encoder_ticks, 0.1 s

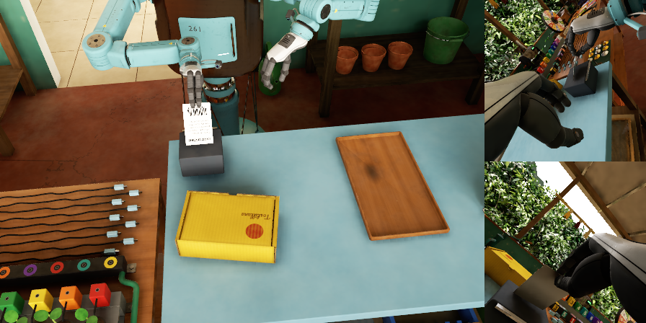R joints 87 18 -89 112 -14 -87 88, 601 17 1020, 80 10 -60, 59 8 80, 0, tips 16 42 122, 21 53 124, 4 56 124. L joints 92 67 -61 113 94 -63 1, 518 233 1036, 12 -12 -99, -69 70 -17, 41, tips 15 -19 124, 21 -75 125, 4 -75 125. Torso joints 225. Base. Camera 1544 211 1796, -68 -6 -73, -4 100 -4
3040,2249,1034,3325,1885,1058,3049,0,16,42,122,21,53,124,4,56,124,3099,2813,1349,3339,3120,1331,2060,41,15,-19,124,21,-75,125,4,-75,125,225,0,0,2048

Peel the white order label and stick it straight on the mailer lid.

3091,2234,1091,3306,1986,1065,3000,0,16,48,121,20,47,122,4,54,123,3098,2812,1350,3335,3122,1331,2054,42,15,-18,124,21,-75,125,4,-75,125,225,0,0,2048
